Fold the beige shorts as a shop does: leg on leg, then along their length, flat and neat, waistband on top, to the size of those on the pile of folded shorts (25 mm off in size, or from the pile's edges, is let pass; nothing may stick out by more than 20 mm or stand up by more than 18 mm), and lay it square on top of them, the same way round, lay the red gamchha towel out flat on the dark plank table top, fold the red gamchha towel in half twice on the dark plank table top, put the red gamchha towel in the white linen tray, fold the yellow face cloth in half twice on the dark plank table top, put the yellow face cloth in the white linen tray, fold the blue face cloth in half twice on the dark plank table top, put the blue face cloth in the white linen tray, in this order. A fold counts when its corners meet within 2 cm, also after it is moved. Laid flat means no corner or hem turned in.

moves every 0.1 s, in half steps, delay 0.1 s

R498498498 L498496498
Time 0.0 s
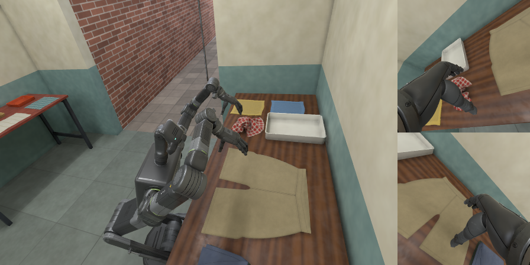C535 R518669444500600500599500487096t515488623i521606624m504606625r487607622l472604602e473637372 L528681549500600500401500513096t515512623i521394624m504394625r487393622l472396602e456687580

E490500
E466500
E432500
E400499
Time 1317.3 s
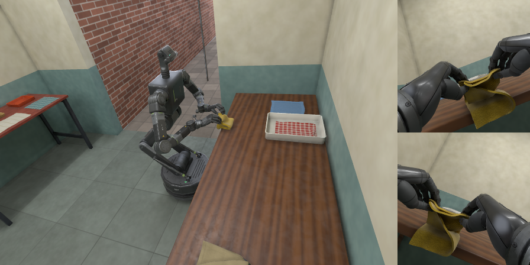C535 R509727600588546513548413485000t514543622i518560626m504557625r487550622l472552609e406726536 L516727623563546438452586515000t517457623i523441626m505443625r488449622l473447609e466729735

hold
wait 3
R504498499 L504498499
hold
hold
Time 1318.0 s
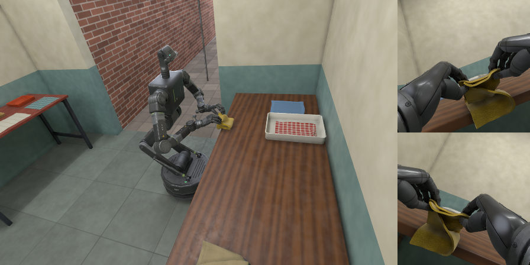C535 R509727600588546513548413485000t514543622i518560626m504557625r487550622l472552609e406726536 L516727623563546437452586515000t517457623i523441626m504443625r488449622l473447609e466729735

R500500500
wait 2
R498502501499500498500 L496504501499500498500
R494506502499500496500 L494508502498500494500
R491514503497500492500 L491514503497500492500
R489518504499500490500 L489518504497500491500
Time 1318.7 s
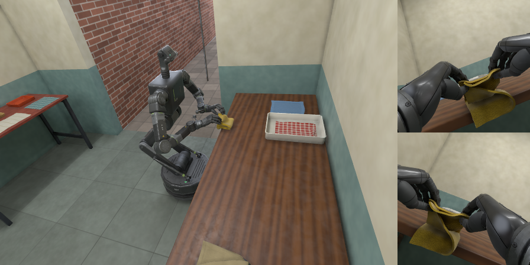C535 R509728601588545513547413485000t514543622i518560626m504557625r487550622l472552609e406726536 L516728623564545437453587515000t517457623i523441626m504443625r488449622l473447609e465729735

R489522504496500489500 L487522504496500489500
R487522504496500489500 L487524504496500489500t503471485
R489524504497500491500 L489524504497500491500
R489526504497500491500 L491526503497500491500
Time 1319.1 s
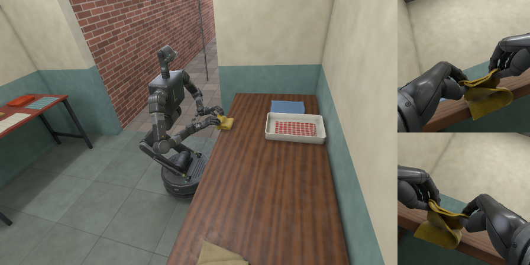C535 R506731601591539512540409487000t514544622i518560626m504557625r487550622l472552609e403727537 L513731624567538436460591513000t517457623i523441626m504442625r488449622l473447609e463730736

R491528503497500491500 L490528501497500491500i497522491
R491530505497500492500 L490530501497500492500
R492526503498500494500 L492524503498500494500t502471484
R494520502499500496500 L494518502499500496500i489518492m500510495r500501500l500501500
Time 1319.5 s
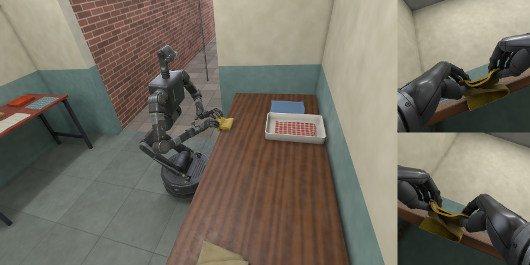C535 R504737602594533512535407489000t514544622i518560626m504558625r487550622l472552609e402729539 L511737624569533436466593511000t517456623i531444626m504442625r488449622l473447609e462731735

L498510501
Lt505472485i492518492m501510496
Li497521491
hold
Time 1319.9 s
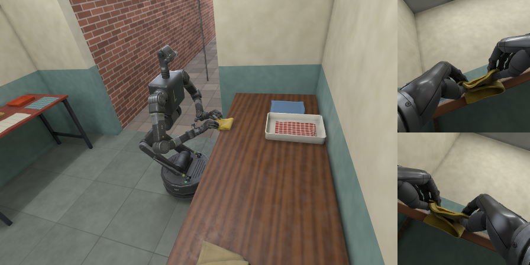C535 R503739603594532512533406490000t515544622i518560626m504558625r487550622l472552609e402729540 L510739624570531435467594510000t511455622i520443626m503442625r488450622l473448609e461731734

hold
hold
hold
L503498501t505474486i495519491
Lt504486494i495512495m500507497r500497500l499497500
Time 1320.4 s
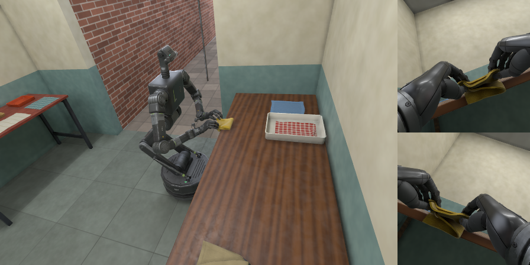C535 R503739602594532512533406490000t515544622i518560626m504558625r487550622l472552609e402729540 L510739624570531435467594510000t514455622i525444626m505441626r488450622l473448609e461731734

L504496499502500499500t502502500i494502498m499503498r500493500l500495500
L504494499t501509502i494498500m499501499r500493500l500493500
L504492499t503513502i496496499m500498499r500493500l500494500
L504494499t503509502m501498500r500496500l500495500
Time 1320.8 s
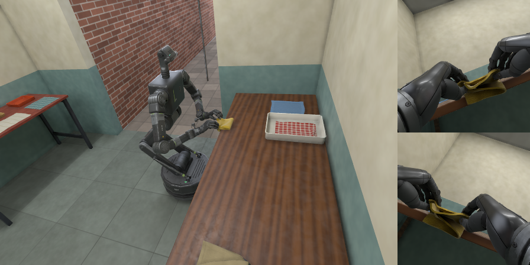C535 R503739602594532512533406490000t515544622i518560626m504558625r487550622l472552609e402729540 L511739624570532436468594511002t513460623i523443626m503442625r488444622l473443609e461731734

Lt502509501i497493500m501495501r500495500l500494500
Lt500503500i500496500
Lm500498500
Lt499500500i501499501m499498500r500497500l500497500
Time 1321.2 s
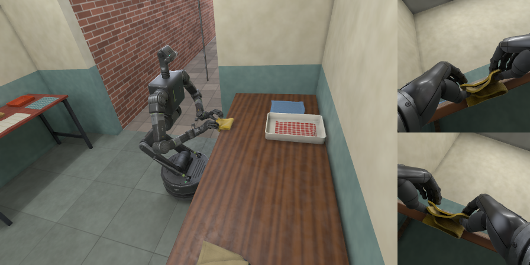C535 R503739602594532511533406489000t515544622i518560626m504557625r487550622l472552609e402729540 L511738624570532436467594511018t516471625i520437625m505438626r488438622l473436609e462731734

Lt499501500i501498501m499497500r500497500
Lt500502500i500498500m500497500r500497500l500497500
Lt500503500i500497500m500497500r500497500l500497500
hold
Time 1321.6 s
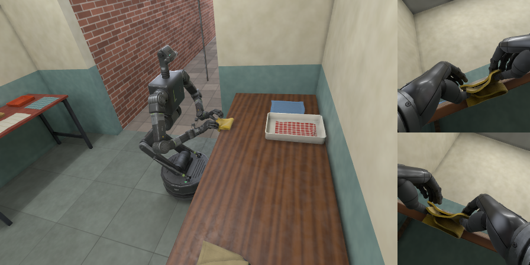C535 R503739602594532512533406490000t515544622i518560626m504557625r487550622l472552609e402729540 L511738624570532436468594511022t515472625i521435625m504434625r488434622l473432609e462731734

hold
Lt500502500i500499500m500498500r500499500l499499500
L500500500t500503500i500497500m500497500r500497500l499497500
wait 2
Lt500501500m500499500r500499500l500499500
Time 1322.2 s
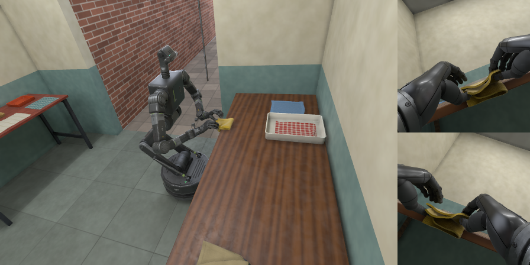C535 R503739602594532512533406489000t515544622i518560626m504557625r487550622l472552609e402729540 L511738624570532436468594511030t515476625i521430626m504430626r488430622l472428609e462731734

L498500501t500503500i500498500m500498500r500498500l500498500
L494502502t500502500i500499500r500499500
L491502503t500504500i500496500m500496500r500496500l500496500
L487500504t500501500i500498500m500499500r500498500l500499500
L489500504t500504500i500496500m500497500r500496500l500497500
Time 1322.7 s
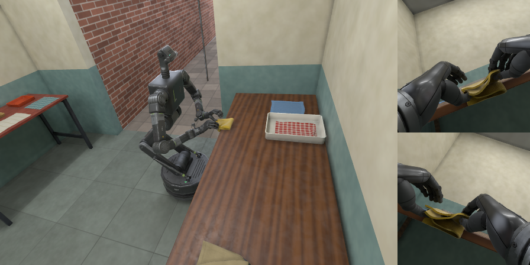C535 R503739602594532512533406489000t515544622i518560626m504557625r487550622l472552609e402729540 L510738624570532436467594511035t515479625i521428626m504428626r487427622l472425609e461731735

L491500503
hold
hold
hold
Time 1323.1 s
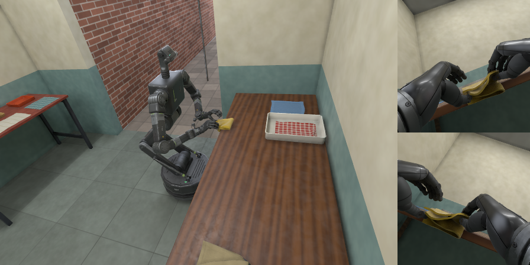C535 R503739602594532512533406489000t515544622i518560626m504557625r487550622l472552609e402729540 L508738625570532436467594511042t514482625i521424626m504425626r487424622l472422609e460731735

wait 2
L500504500t501501500i500499500m500498500r500499500l500498500
L500508500
L500510500t500503500i500497500m500497500r500497500l500497500
L499510498t500502500i500498500m500499500r500498500l500499500
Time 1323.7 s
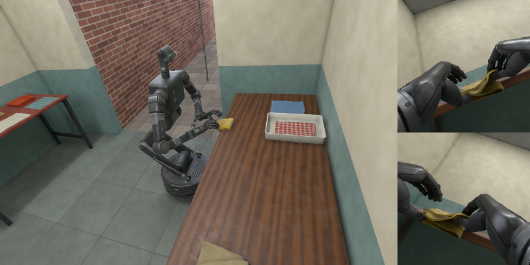C535 R503739602594532512533406489000t515544622i518560626m504557625r487550622l472552609e402729540 L508739625570532436468594511045t515483625i521423626m504423626r487423622l472420609e460731735

L499506492t500504500i500496500m500497500r500496500l500497500
L499502485t500502500i500499500m500498500r500499500l500498500
L502492487t500501500l500499500
L504484492t500497500i500503500m500503500r500503500l500502500
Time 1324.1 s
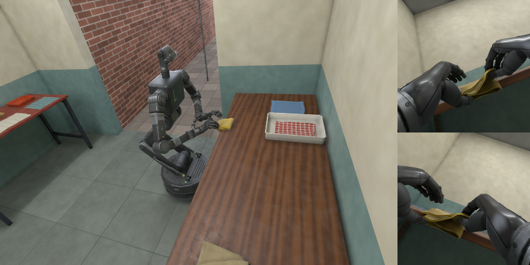C535 R503739602594532512533406490000t515544622i518560626m504557625r487550622l472552609e402729540 L507740623570532436468594511051t515486625i521420626m504420626r487420622l472418609e460732734

L503478497t500495499i500502499m500502499r500506500l500507500
L502476499t500498500i500502500m500503500r500502500l500501500
L502482499t500499500i500502500m500501500r500505500l500504500
L504490501t500495500i500504500m500502500r500505500l500504500
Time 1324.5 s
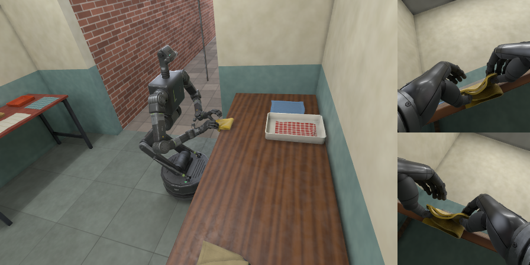C535 R503739602594532512533406489000t515544622i518560626m504557625r487550622l472552609e402729540 L508736623570532436467594511045t515483624i521423626m504423625r487424622l472421609e460732734

L504496499t500496500i500504500m500504500r500503500l500503500
L506496498t500497500m500502500r500503500l500504500
Li500502500m500502500r500501500l500502500
L504498499t500496500i500505500m500505500r500503500l500504500
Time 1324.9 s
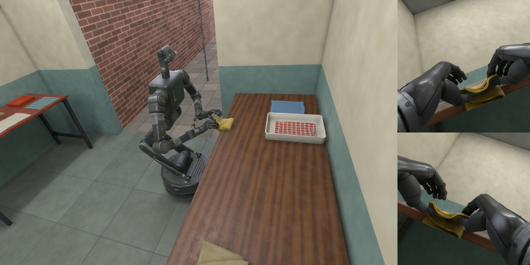C535 R503739602594532512533406489000t515544622i518560626m504557625r487550622l472552609e402729540 L508736623570532436467594511038t515479624i521427626m504426625r487429622l472427609e460732734

L504500499
Lt500496500i500505500m500505500r500504500l500504500
L504500499t500496500m500504500
Lt500496499i500503499m500501499r500506500l500506500
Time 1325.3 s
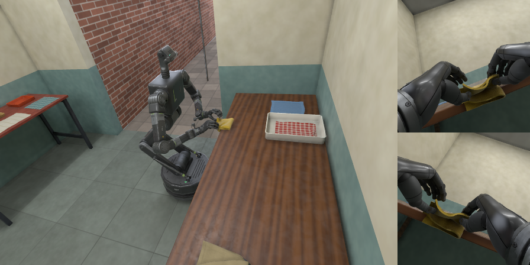C535 R503739602594532512533406489000t515544622i518560626m504557625r487550622l472552609e402729540 L509736623570532436467594511028t515475624i521433626m504432625r487432622l472431609e460732734

Lt500499500i500501500m500501500r500501500l500501500
Lt500498500i500502500m500501500r500503500l500503500
Lt500494499i500504500m500503500r500503500l500503500
Lt500498500i500502500r500501500l500500499
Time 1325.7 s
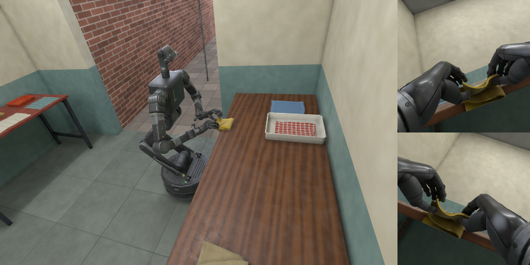C535 R503739602594532512533406489000t515544622i518560626m504557625r487550622l472552609e402729540 L509736622570532436468594511022t515472624i521435625m504434625r487436622l472434609e460732733

Lt500497500i500502500r500503500l500503500
Lt500501501m500501500r500500499l499500500
Lr500503500l500503500
L500502500t500495499i500503499m500502500r500504500l500504500
Lt500496500i500503500m500504500r500501500l500501500
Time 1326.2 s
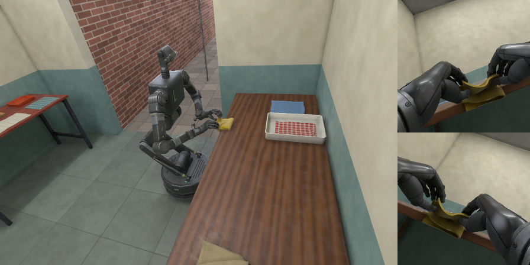C535 R503739602594532512533406489000t515544622i518560626m504557625r487550622l472552609e402729540 L509736622570532436468594511017t515470624i521438625m504436625r487439622l472437609e460732733

L500504500t500496499i500501500m501500500r500502500l500502500
L500504500t500493498i500504499m500501499r500502500l500502500
L500506500t501487496i500507498m500503499r500503500l500503500
L500504500
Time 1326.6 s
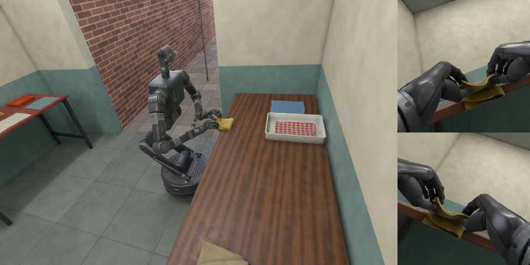C535 R503739602594532512533406489000t515544622i518560626m504557625r487550622l472552609e402729540 L509737623570532436467594511007t516462623i521442624m504438624r487443622l472440609e460732733

L500504500
L500504500i499505499m500502500r500501500l500501500
L500504500t500493497
Lt501492497i500506498r500502500l500502500
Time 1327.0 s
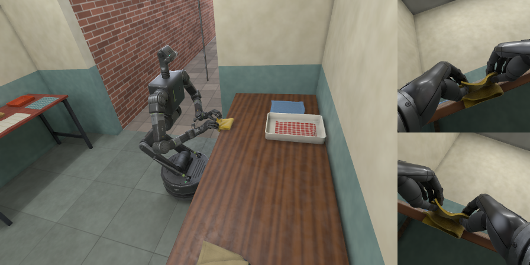C535 R503739602594532512533406489000t515544622i518560626m504557625r487550622l472552609e402729540 L508737623570532436468594511002t516460622i521443625m504441624r487444621l472442609e460732733

Lm500502499
hold
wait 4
R504490499501500502500 L504492501501500502500
R508480497501500504500 L508484499502500506500
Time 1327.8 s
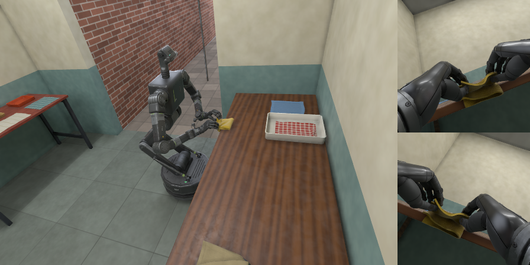C535 R503739602594532512533406489000t515544622i518560626m504557625r487550622l472552609e402729540 L508738623570532436467594511001t516459622i521443625m504442624r487446621l472444609e460732733

R513466496503500508500 L514474498503500509500e510494505
R517460494504500511500 L517466494502500514500
R521454493505500515500 L523460494503500516500
R525458492506500517500 L527460493505500515500
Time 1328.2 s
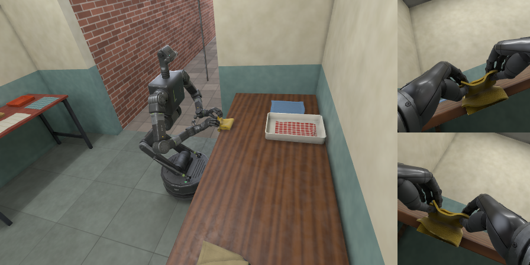C535 R506733601592537512539409488000t515543622i518560626m504557625r487550622l472552609e403728538 L511733622567538436461591512001t516459622i521443625m504442624r487446621l472444609e461731734

R529462492506500517500e524490490 L531462492505500515500
R533464491506500517500e530490488 L532464489506500517500i499506498
R532466489506500517500e534488489 L534466489506500517500
R530470490506500517500 L533470491506500517500
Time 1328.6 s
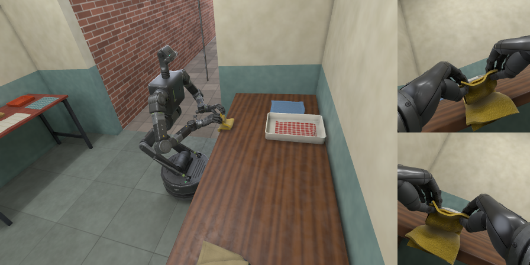C535 R511726600587547514549414484000t515543623i518560626m504557625r487550622l472552609e406726536 L517726620563547438451586516001t516459622i521443625m504442624r487446621l472444609e465731733

R530472490506500517500 L535470491506500517500
R531474492506500517500 L533474491506500519500
R531476492506500517500 L533478491506500517500
R530478490506500517500 L533480491506500517500
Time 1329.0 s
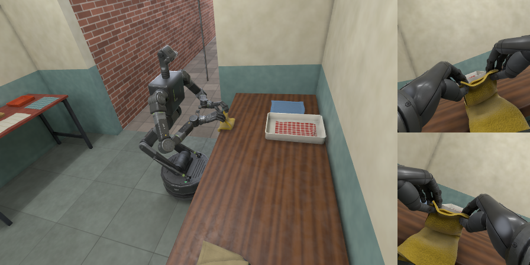C535 R517721598581556516559421481000t515543623i518560626m504557625r487550622l472552609e413724534 L523721619556557440441579519001t516459622i521443625m504442624r487446621l472444609e473728730

R530482490506500517500 L533482491506500517500
R531484492506500517500 L533484491506500517500e548474486
R531488492506502519500 L533488491506500517500
R532490489506500519500 L533490491506500517500
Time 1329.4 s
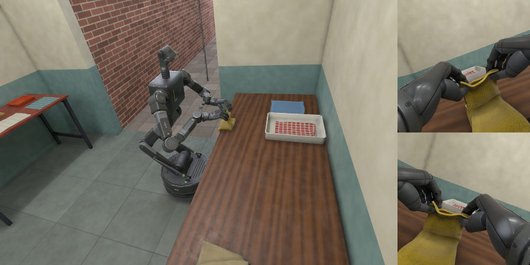C535 R523718597574565518567429478000t515543623i518559626m504557625r487550622l472552609e421720532 L529718617549565442433571522001t516459622i521443625m504442624r487446621l472444609e482725727

R532494489506500517500 L533492491506500517500
R532492489506500517500e539472489 L535492491506500517500
R530494490506500517500 L533494491506500517500
R530496490506500517500 L533496491506500517500
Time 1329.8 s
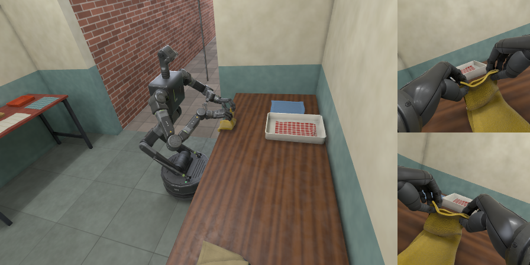C535 R529717595566573521575439475000t514543623i518559626m504557625r487550622l472552609e429716531 L536717615541572445425561524001t516459622i521444625m504442624r487446621l472444609e489720724

R528500491506500517500 L531500492506500517500
R527500491506500517500 L531502492506500517500
R527502491506500517500 L529504492506500517500
R527506491506500517500 L529504492506500517500
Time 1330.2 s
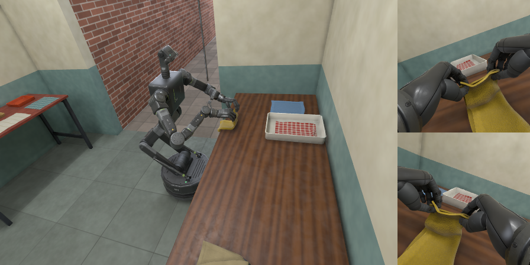C535 R535718593556579524582449473001t514543623i518559626m504557625r487550622l472552609e435711530 L542718613532579448418551527001t516459622i521444625m504442624r487446621l472444609e495716721

R525508492506500517500t505530484 L527508493506500517500e525476487
R525508492506502517500 L527508493506500517500
R525510494504500518500 L525510494506500517500
R525510494503500516500 L525510494506500517500
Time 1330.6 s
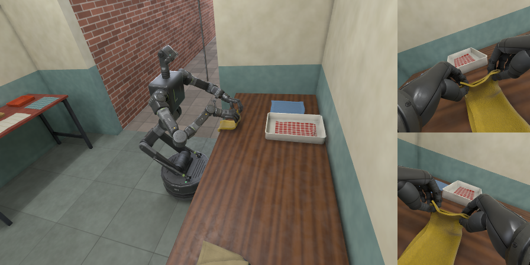C535 R540720591547584527587460471001t514542623i518559626m504557625r487550622l472552609e440708531 L548720612522584451413540528001t516459622i521444625m504442624r487446621l472444609e500712718

R523512492505500515500 L525512494506500517500
R521514493506500517500e524480503 L525514494506500517500
R523514492506500517500 L523516494506500517500
R523516492506500517500 L523518494506500517500
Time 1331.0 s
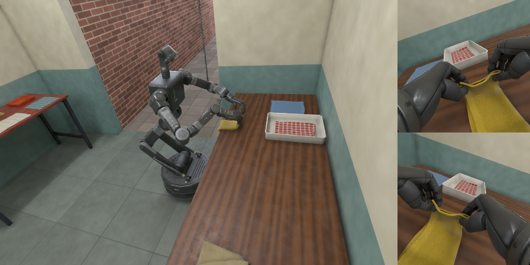C535 R545723590537588530591472471001t514542623i518559626m504557625r487550622l472552609e445705531 L553723610512588454409528530001t515459622i521444625m504442624r487446621l472444609e503709715

R521518493506500517500 L523518494506500517500
R521518493506500517500 L523518492505500515500
R521518493506500517500 L523516492505500515500
R519518494506500517500 L522518495506500517500
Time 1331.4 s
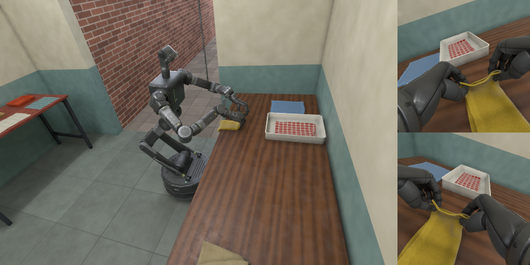C535 R549728588526590534594484470001t514542623i518559626m504557625r487550622l472552609e449702533 L557728609501590457406516531001t515459622i521444625m504442624r487446621l472444609e506706711

R519518494506500517500 L522518495506500517500
R519520494506502517500 L522520495506498517500
R521520493506502517500 L521520493506498517500
R519518494505500515500 L520518496505500515500
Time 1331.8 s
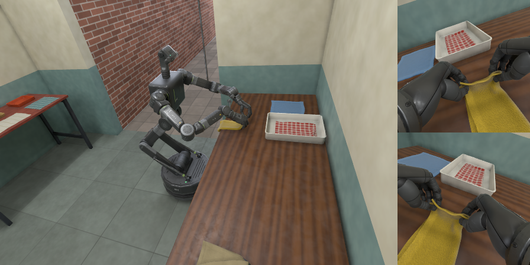C535 R553732587516591537595497469001t514542623i518558626m504557625r487550622l472552609e454701536 L561732608490591461405503531001t515459622i521444625m504442624r487446621l472444609e508704706

R517520494503500516500 L520520496505500515500
R515520495503500516500 L518520496505500515500
R514516498504500513500 L513518496504500513500
R508512497503500509500 L508512497503500509500e508486480
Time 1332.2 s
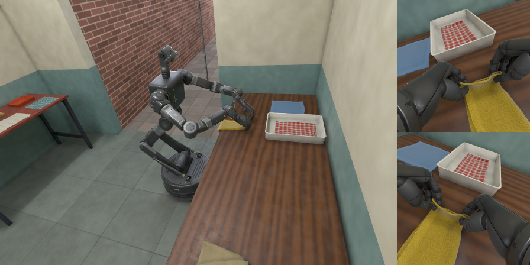C535 R556736586505591540595508469001t514542623i518558626m504557625r487550622l472552609e458699540 L565736607480591464405492531001t515459622i521444625m504442624r487446621l472444609e510702700

R504506499502500506500 L504504499504500505500e507488489
hold
R498498501
hold
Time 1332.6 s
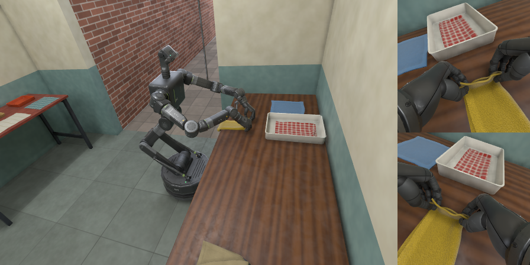C535 R557738586502591541594512469001t514542623i518558626m504557625r487550622l472552609e460699541 L566738607477591466406488531001t515459622i521444625m504442624r487446621l472444609e511701698

hold
L498498501
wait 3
L496498501
R496496501
hold
hold
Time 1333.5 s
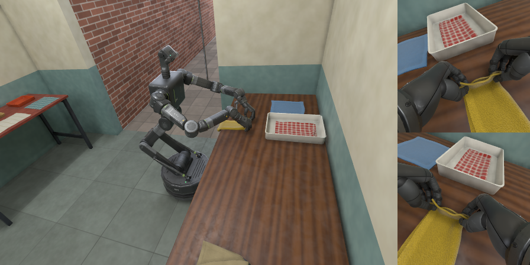C535 R557738586502591541594512469001t514542623i518558626m504557625r487550622l472552609e460699541 L565738607477591466406488531001t515459622i521444625m504442624r487446621l472444609e511701698

hold
Rt505528486i502479492m500491496r500501500l500501500
R500498500t503515494i502487496m500495498r500504500l500504500 L500498500
R502498499t501500500i502496499m500499500r500507500l500506500 L502498499
R504498499t500494501i502500499m500501500r500507500l500506500 L502496499498500501500t501492498
R504498499501500502500t500492501i502502499m500503500r500507500l500507500 L504496499t501496499i500503499m500501500r500499500l500499500
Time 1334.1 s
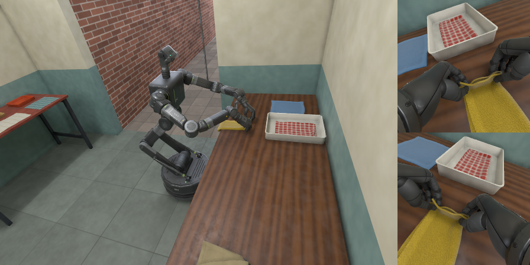C535 R557738586502591541594512469003t515540624i519558626m504558626r487554622l472556609e460699541 L566738607477591466406488531001t515459622i521444625m504442624r487446621l472444609e511701698

R504498499i502501499m500501499r500503500l500503500 L504498499t500503501i500498500m500498501r500494500l500495500
R504496499t500493500i501504500m500504500r500504500l500505500 L504498499t500509501i500495500m500496501r500492500l500493500
R506496498t500498500i500502500m500502500l500503500 L506498498t500509502i500496501l500494500
R506496498t500497500i499505500m500505500r500505500l500505500 L506496498t500509501i500494501m500495501r500494500l500493500
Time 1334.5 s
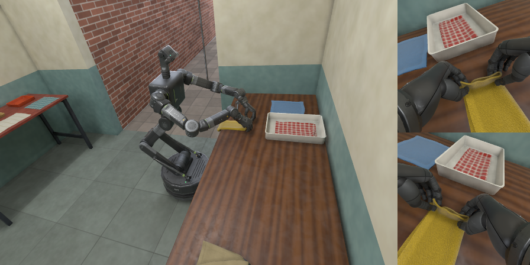C535 R558738586501591542594513469013t515532625i522560625m504560625r487560622l472562609e461698542 L567738606477591465406488531007t515463623i521441625m504440625r487441621l472439609e511700697

R508498497t500499500i499502500m500502500r500503500 L508496497t500504500i500497500m500497500r500497500l500496500
R508498497t500496500i500505500m500505500r500505500l500505500 L508496499t500505500i500495500m500496500r500495500l500495500
R509498497t500498500i500502500m500502500r500502500l500502500 L509498497t500502500i500498500m500498500r500498500l500499500
R508498497t500495500i500505500m500505500r500504500l500504500 L509498497t500505500i500495500m500495500r500495500l500496500
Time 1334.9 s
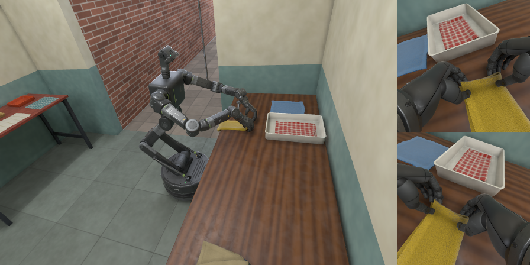C535 R560738585501591542594513469021t515529625i521565625m504565625r487565622l472567609e462698543 L569738606477591465406488531020t515471624i521436625m504435625r487435621l473433609e512700696

R508498497t500498500i500502500m500502500r500502500l500502500 L509498497t500502500i500498500m500498500r500498500l500498500
R508498497t500495500i500505500m500505500r500505500l500505500 L508498497t500505500i500495500m500495500r500495500l500495500
R506496498t500498500i500502500m500502500r500502500l500502500 L504496499t500503500i500497500m500498500r500498500l500497500
R504492499t500495500i500505500m500505500r500505500l500505500 L502492499t500505500i500495500m500495500r500495500l500495500
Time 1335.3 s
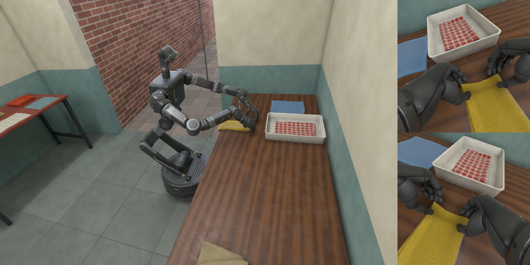C535 R562738584501591542594513469029t515525625i521569625m504569625r487569622l472571609e463697544 L571738605477591465406488531029t515475624i521431625m504431625r487430621l473429609e512699694

R502488499t500498500i500502500m500502500r500502500l500502500e504488499 L502488499t500502500i500498500m500498500r500498500l500498500
R500484500t500495500i500505500m500505500r500505500l500505500 L502482499t500505500i500496500m500495500r500495500l500495500
R500478500t501498500i500501500m500501500r500502500l500502500 L500476500t500503500i500498500m500498500r500498500l500498500
R498474501t501495500i500504500m500504500r500504500l500505500 L498472501t500505500i500496500m500496500r500496500l500496500
